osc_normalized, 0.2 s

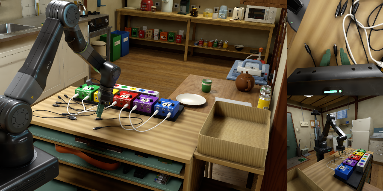R 544 10 38, -19 17 -97, 68 73 0, 27. Base. Camera -536 -970 720, 77 52 -37, 57 -82 5

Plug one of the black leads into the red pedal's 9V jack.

[0.001, 0.001, -0.091, 0.000, 0.000, 0.000, 0.50, 0.000, 0.000, 0.000]
